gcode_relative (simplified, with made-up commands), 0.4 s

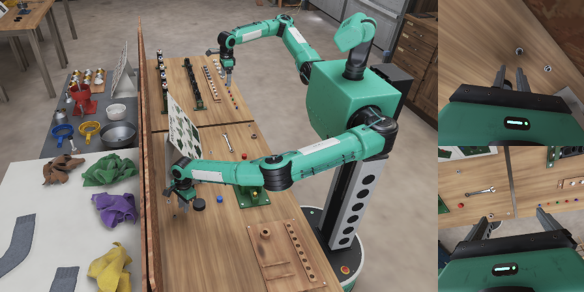R 437 -504 294, 0 0 -100, 0 -100 0, 110. L 759 105 43, 6 5 -100, 50 -87 -1, 24. Base. Camera 818 1016 1083, -17 -76 -62, -98 22 1

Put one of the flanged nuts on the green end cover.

T1 G91 G1 X0.3 Y0.0 Z-0.1
T2 G91 G1 X24.3 Y6.7 Z-9.3 A0.3 B-0.4 C1.8 S24.2
